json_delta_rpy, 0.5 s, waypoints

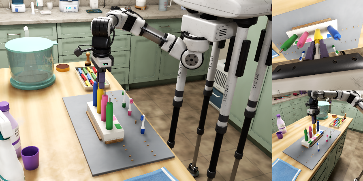R 743 -18 177, 0 0 -100, -28 -96 0, 14. Camera 1312 873 692, -57 -68 -45, -78 62 6

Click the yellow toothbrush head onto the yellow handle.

{"arm": {"position": {"x": 0.1, "y": 0.0, "z": -3.4}, "grip": 0.29}}
